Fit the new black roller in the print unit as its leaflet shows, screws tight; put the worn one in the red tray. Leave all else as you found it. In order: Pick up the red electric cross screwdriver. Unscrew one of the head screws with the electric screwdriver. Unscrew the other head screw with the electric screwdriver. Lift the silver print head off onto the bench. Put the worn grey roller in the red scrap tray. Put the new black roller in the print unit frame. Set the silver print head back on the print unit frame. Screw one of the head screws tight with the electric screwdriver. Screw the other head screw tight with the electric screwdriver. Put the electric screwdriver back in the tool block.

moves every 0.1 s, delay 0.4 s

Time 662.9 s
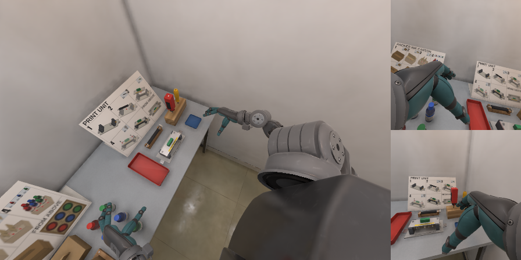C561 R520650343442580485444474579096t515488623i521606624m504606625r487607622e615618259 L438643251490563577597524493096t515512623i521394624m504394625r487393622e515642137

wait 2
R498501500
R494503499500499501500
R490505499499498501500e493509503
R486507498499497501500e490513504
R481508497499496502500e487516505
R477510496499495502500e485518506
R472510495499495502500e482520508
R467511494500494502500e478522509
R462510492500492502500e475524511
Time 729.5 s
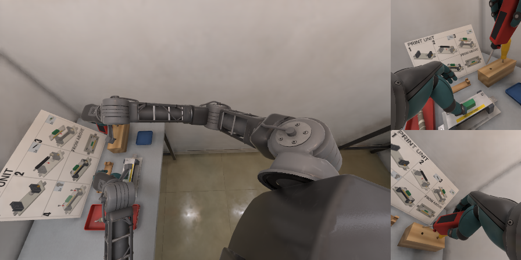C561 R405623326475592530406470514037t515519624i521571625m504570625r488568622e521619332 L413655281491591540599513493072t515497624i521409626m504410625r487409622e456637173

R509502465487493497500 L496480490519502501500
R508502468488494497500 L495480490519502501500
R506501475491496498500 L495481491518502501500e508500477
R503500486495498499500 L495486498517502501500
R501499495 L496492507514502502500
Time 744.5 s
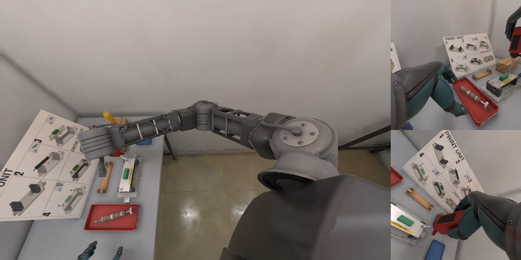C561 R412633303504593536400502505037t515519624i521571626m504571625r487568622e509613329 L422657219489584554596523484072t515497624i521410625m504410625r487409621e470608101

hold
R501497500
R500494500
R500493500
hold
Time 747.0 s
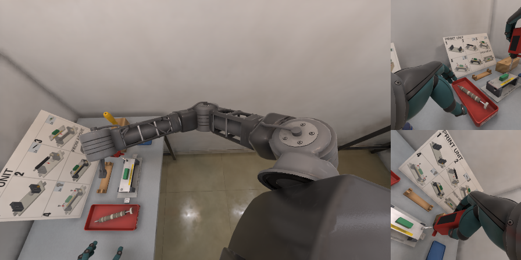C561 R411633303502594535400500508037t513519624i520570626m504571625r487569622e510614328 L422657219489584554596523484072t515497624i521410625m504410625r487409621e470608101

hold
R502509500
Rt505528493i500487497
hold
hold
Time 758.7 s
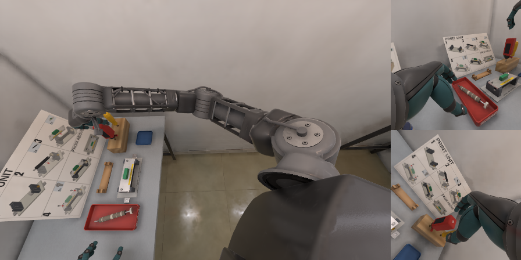C561 R400618320495594534401500485063t515508625i521586625m504586626r487586621e507603334 L420656217489584554596523484072t515497624i521410625m504410625r487409621e468607099

hold
hold
hold
hold
hold
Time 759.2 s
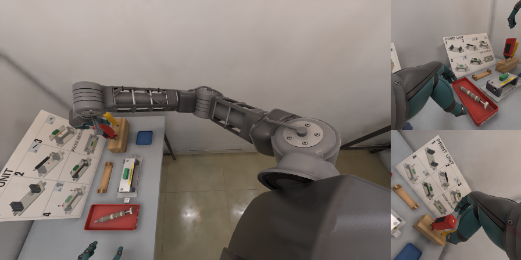C561 R403619322495594534401500486063t515508625i521586625m504586626r487586621e510604336 L422657219489584554596523484072t515497624i521410625m504410625r487409621e470608101

hold
hold
hold
hold
hold
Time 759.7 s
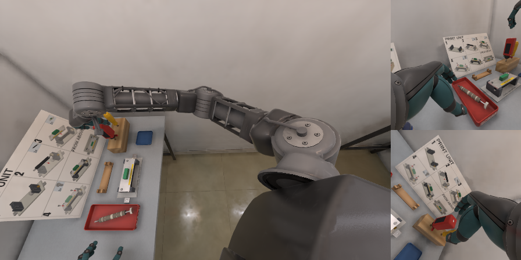C561 R403619322495594534401500486063t515508625i521586625m504586626r487586621e510604336 L422657219489584554596523484072t515497624i521410625m504410625r487409621e470608101

done
